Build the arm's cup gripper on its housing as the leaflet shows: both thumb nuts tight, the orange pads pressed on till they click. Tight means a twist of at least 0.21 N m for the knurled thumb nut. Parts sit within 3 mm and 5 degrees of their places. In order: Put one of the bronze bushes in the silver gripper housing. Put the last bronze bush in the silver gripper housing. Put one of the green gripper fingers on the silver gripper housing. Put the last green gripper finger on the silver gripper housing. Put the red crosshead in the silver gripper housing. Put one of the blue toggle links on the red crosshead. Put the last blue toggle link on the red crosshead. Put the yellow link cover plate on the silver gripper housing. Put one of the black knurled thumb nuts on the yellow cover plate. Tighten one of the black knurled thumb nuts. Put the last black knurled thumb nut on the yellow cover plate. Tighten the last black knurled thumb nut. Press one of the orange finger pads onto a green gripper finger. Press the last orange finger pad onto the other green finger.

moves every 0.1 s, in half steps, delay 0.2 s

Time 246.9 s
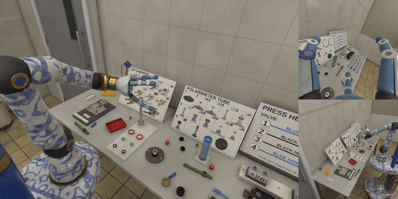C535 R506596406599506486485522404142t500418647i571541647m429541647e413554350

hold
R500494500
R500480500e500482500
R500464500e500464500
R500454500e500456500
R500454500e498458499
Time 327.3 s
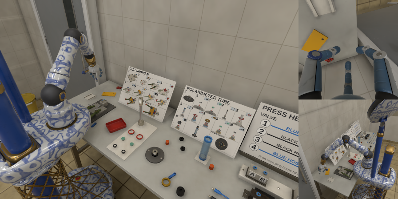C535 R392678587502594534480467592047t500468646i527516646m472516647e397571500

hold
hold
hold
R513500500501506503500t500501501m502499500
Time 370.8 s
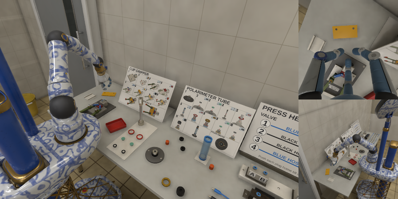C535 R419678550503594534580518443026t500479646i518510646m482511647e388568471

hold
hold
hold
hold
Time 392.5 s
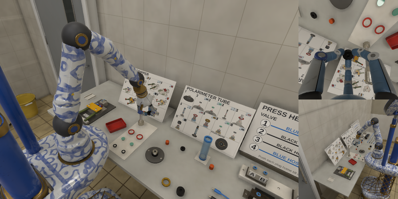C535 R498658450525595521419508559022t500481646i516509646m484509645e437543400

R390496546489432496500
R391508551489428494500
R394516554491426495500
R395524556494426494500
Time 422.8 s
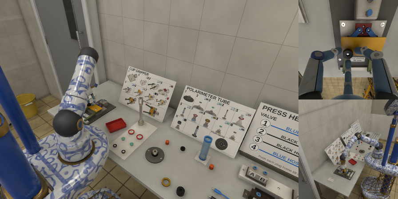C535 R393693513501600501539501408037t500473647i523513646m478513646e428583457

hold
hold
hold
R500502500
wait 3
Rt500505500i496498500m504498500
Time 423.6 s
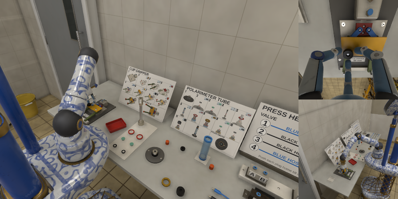C535 R393694513501600501539501408037t500473647i523513646m478513646e428583457

R500500500500502500500
Rt500505500i496498500
R500500500500502500500t500505500i496497500m504498500
R500500500500506500500t500505500i496497500
R501500498500512500500t500500499i496497500m504498500
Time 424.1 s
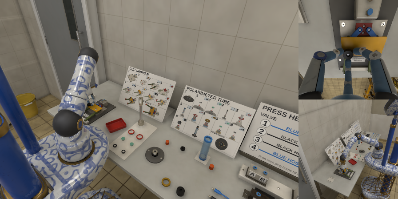C535 R393694513501600501538501407028t500478647i519511647m481511646e428583457

R501500498500528500500t500504498i496498498m503498498
R501500498500550500500t500510496i489494494m510494495
R500500500500580500500t500516493i482491490m516491491
R500500500500602500500t500516493i482491490m516490491
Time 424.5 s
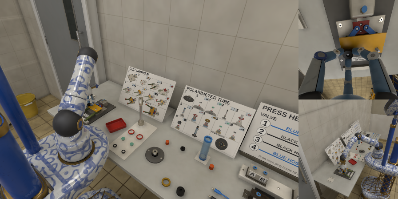C535 R393694513501600501523501403024t500479647i518509647m484509646e427582457

R501498498500612500500
R501498498500614500500
R501500498500614500500
R501500498500614500500e458490492
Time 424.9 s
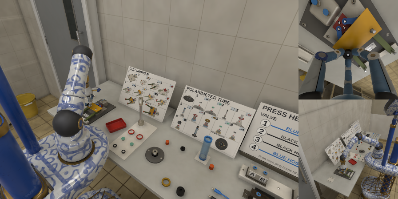C535 R393694513500600501450501413022t500481646i516509646m484509646e421580456

R501500498500614500500
R501500498500614500500
R501500498500616500500
R501500498500616500500
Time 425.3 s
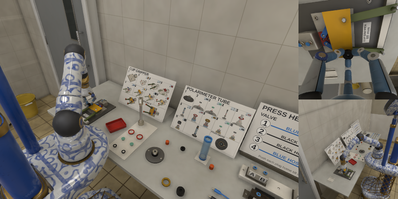C535 R392694513500600501402500480022t500481646i516509646m484509646e413578455

R501500498500614500500
R501500498500614500500
R501500498500614500500
R501500498500614500500
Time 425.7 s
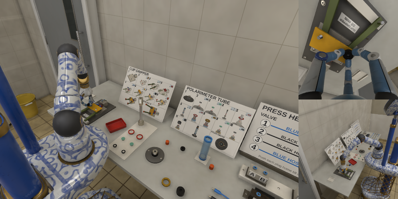C535 R392694513500600501428499569022t500481646i516510646m484509646e404578453

R501500498500614500500i484489490m516489490e459504490
R500500500502614501500
R500500500502614501500
R500500500500614500500
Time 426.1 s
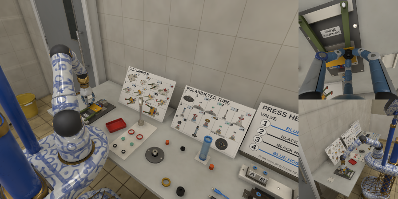C535 R392694513500600501494499600022t500482646i516510646m484510646e398579451

R500500500500614500500
R500500500502614501500
R500500500502614501500
R500500500500610500500e461516490
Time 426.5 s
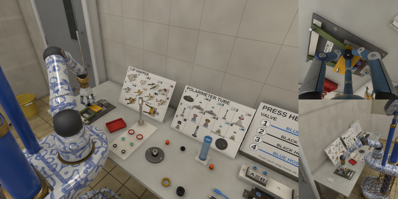C535 R392695513500600501579500562021t500481646i516509646m484509645e389581449

R500500500500594500500
R500500500503574499500
R500500500503542499500
R500500500500514500500
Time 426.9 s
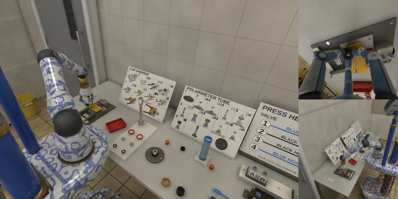C535 R392695513500600500600500502021t500481646i516509646m484509645e384583448

Rt500512495i486492493m513490493
Rt500510495i488493494m511491494
Rt500512494i486492492m513490492
Rt500513494i484490491m515489491
Rt500514493i483490490
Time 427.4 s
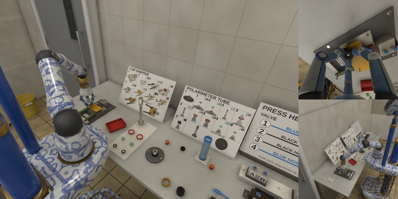C535 R392695513500600501600500490022t500481646i517509646m484509646e382584448

hold
Rt500511495i487492493m512491493
Rt500504499i496497498m504497498
R500500500500498500500t500499500i501500500m499500500
R500500500500490500500t500499500i501501500m499501500
R500500500500480500500t500498500i501501500m499501500
R500500500500454500500t500498500i502501500m498501500
R500500500500428500500t500495500i504502500m496502500
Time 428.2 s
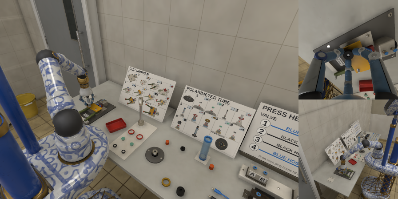C535 R392695513500600501600500498026t500479646i518511646m482511646e383584448

R502500501500428500500i504502500m495502500
R503500499500442500500
R500498500500468500500t500498500
hold
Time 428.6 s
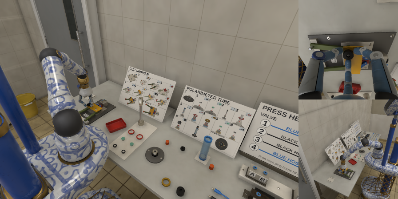C535 R393695513500600501591500541034t500475646i521513646m479512646e386582449

hold
R501500498500500500500
hold
R500500500
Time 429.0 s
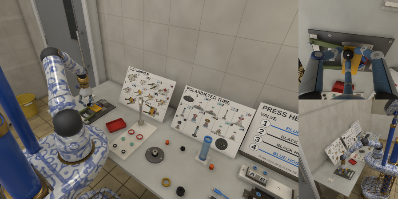C535 R392695513500600501587500549037t500474646i522513646m477513646e388581449

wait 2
Rt500502500i498499500m501500500
Rt500505500i496498500m506497500
Rm508496500
Rt500505500i496498500m503498500
R500498500500502500500t500505500i496498500m504498500
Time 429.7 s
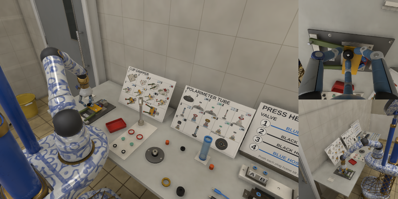C535 R392695513500600501587500549034t500475646i521512646m478512646e388581449

Rt500505500i496498500m499500500
R500500500500504500500t500502499i497498499m503498499
R501500498500506500500t500507496i491494495m510494495
R501498498500508500500t500512494i484490491m517490491
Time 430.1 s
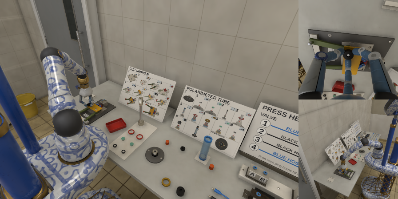C535 R392695513500600501587500548025t500480647i518511647m482510647e388581449

R501498498500508500500t500510495i487493493m513493493
Rt500509496m511493494
R500496500500502500500
Rt500509496i486493493m511492494
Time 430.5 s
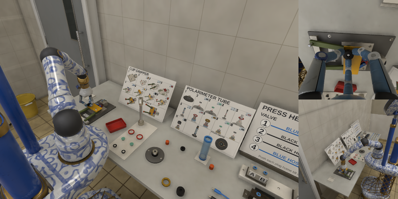C535 R392695513500600501590500544022t500481646i517509646m484510646e387581449

Rt500510496
Ri485493492m512491493
Rt500510495
Rt500512494i483492491m514490492
Rt500513494i482491490m516489491
hold
Rt500513494
hold
R501494498
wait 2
R500494500500514500500t500516491i478489486m520487487
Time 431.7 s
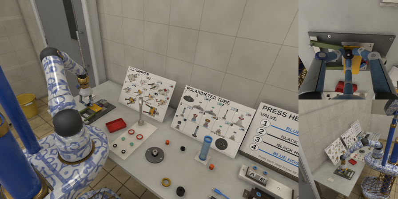C535 R392695513500600501590500543022t500481646i517510646m484509646e387581449

R500494500500526500500t500525485i468483476m530481477
R501494498500530500500t500527483i466482473m532480474
R501494498500530500500i466482473m532480473
R501494498500530500500
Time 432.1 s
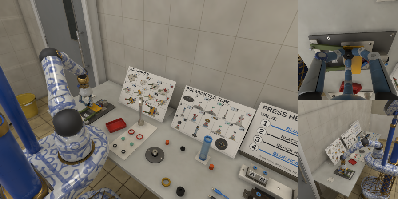C535 R392695513500600501595500532021t500482645i517509646m485509646e386582449

R501494498502530501500m531480474
R503494499502532501500i465483473e484504492
R503494499500532500500
R500494500500530500500
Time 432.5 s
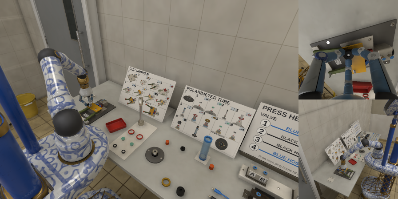C535 R392695513500600501600500510020t500482645i517509646m485509645e385582448

R503494499500530500500
R503494499500532500500
R503494499500532500500
R503494499500530500500
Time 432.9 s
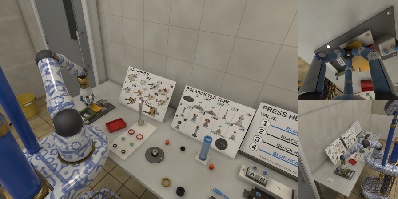C535 R392695512500600501599500484020t500482645i517509646m486510645e381584447

R503494499501530498500
R503494499501532498500i464484473m530478474
R503494499502532501500
R503494499502530501500
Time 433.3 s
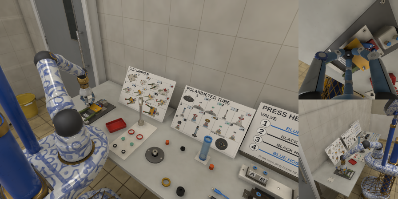C535 R392695512501600501594500465020t500482645i517508646m486510645e380585447

R503494499500530500500
R502494501500532500500i463485472m529477474
R503494499500532500500
R503494499500532500500
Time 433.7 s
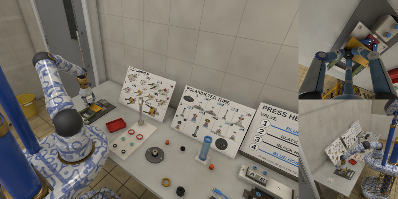C535 R392695512500600501584500445021t500482645i518508646m486510645e378586446

R503494499500532500500
R504492499502532501500t501526484i462487472m528476474
R504492499502532501500
R504494499500532500500t501527484i461489472m527474474
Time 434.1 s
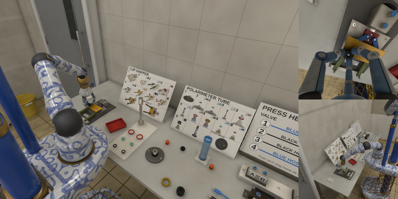C535 R392695512500600501567501426021t500482645i518507646m487511645e377587446

R504494499500534500500
R504492499500534500500
R504492499501532498500
R504494499501532498500t501527484i460490472m526473474
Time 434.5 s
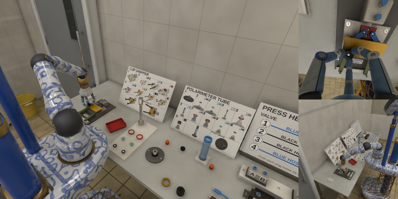C535 R392695512500600501549501413021t500482646i518507646m487511645e375588446

R504492499500532500500
R504492499500522500500
Rt501527484i460491472m525472474
Rt501527484i459492472m525471474
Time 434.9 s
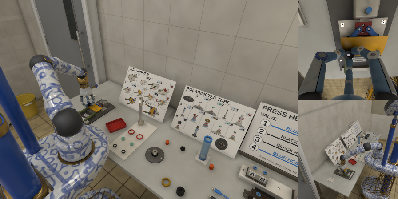C535 R392695513500600500532500405021t500482646i518507646m487511645e374589445

Rt501527484
R504492499500498500500t501521489i466491478m523477480
R504492499500476500500t500507497i488497495m508492495e501496498
R504490499500454500500t500499500i501500500m500501500
R504492499500464500500t500499500i501500500m499501500
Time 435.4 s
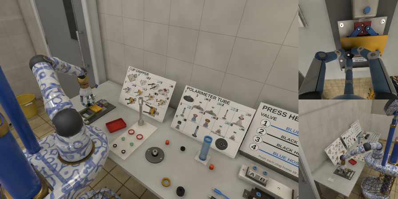C535 R392695513500600500535500406021t500481646i518507646m487511645e374589445

Rt500499499i502500499m500502499
Rt500498499i502501499m500501499
Rt500495499i505503500m495503499
Rt500493500i504505501m492502500
